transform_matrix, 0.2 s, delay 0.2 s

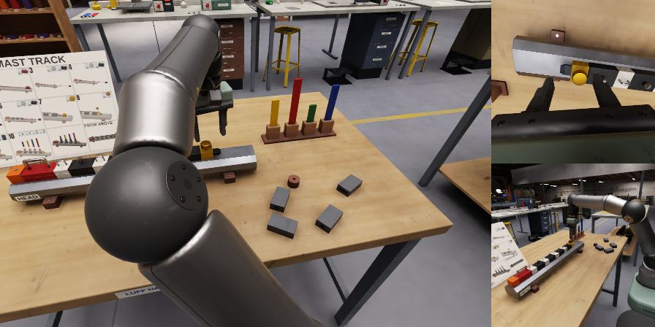R 534 140 990, 6 2 -100, -26 96 0, 58. Base. Head -10 41. Camera 16 136 1330, 74 -13 -66, -17 -99 0
matrix: -0.963 -0.264 0.060 0.534 -0.263 0.964 0.021 0.140 -0.064 0.004 -0.998 0.990; gripper: 0.058
base: 0.000 0.000 0.000
head: -0.168 0.714

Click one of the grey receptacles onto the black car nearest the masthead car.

matrix: -0.691 -0.701 0.175 0.490 -0.678 0.713 0.180 0.078 -0.251 0.006 -0.968 1.002
